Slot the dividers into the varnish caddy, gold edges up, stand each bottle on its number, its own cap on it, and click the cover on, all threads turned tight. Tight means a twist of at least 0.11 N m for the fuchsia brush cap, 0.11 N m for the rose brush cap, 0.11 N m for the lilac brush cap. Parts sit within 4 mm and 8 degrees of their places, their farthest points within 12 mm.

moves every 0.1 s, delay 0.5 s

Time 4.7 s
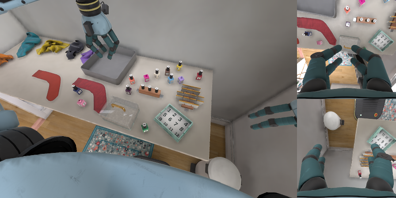C558 R592589279500600500403500523112t519434631i519566631m481566631r481434631e614553212 L453571347499600500597501477021t519519631i519482631m481482631r481518631e388528300

B523510436
B524510432
B524510433
B522509438
B518508447
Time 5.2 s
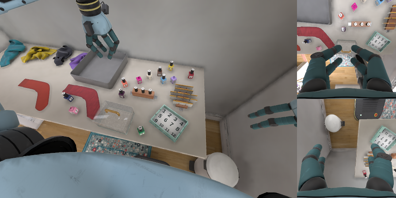C558 R592589280500600500403500523112t519434631i519566631m481566631r481434631e615553215 L453571347499600500597501477021t519519631i519482631m481482631r481518631e387528297

B513506459
B509504475
B504502490
hold
hold
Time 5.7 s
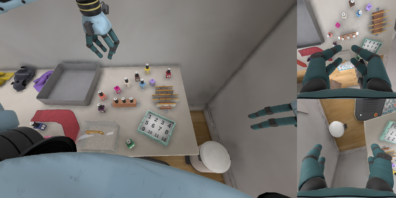C559 R592589279500600500403500523112t519434631i519566631m481566631r481434631e614553213 L453571347499600500597501477021t519519631i519482631m481482631r481518631e387528296

hold
hold
R498501500 L499503500500501500500
L505509499500504500500
L512516499500508500500
